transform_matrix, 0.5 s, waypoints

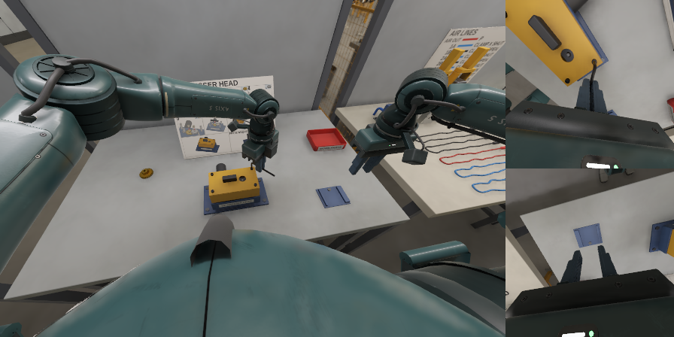R 341 -349 1052, 1 0 -100, 0 100 0, 30. L 448 -97 987, -1 -1 -100, 66 -75 0, 4. Base. Head -10 50. Camera 105 -14 1399, 63 -11 -77, -17 -99 0
right matrix: -1.000 -0.003 0.007 0.341 -0.003 1.000 -0.001 -0.349 -0.007 -0.001 -1.000 1.052; gripper: 0.030
left matrix: 0.753 0.659 -0.009 0.448 0.658 -0.753 -0.008 -0.097 -0.012 0.001 -1.000 0.987; gripper: 0.004
base: 0.000 0.000 0.000
head: -0.173 0.873

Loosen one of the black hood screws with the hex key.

left matrix: -0.123 0.992 0.011 0.479 0.992 0.123 -0.003 -0.109 -0.005 0.011 -1.000 0.988; gripper: 0.000
head: -0.175 0.872
